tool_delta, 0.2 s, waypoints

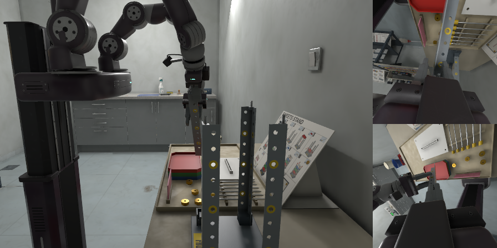R 36 81 858, 9 83 54, -15 55 -82, 2. L 24 191 969, -10 81 -58, 98 0 -17, 34. Base. Camera 444, 0 20 98, 100 1 0

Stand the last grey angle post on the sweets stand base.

R502512487495502513498 L502498447500501500500 B500500500
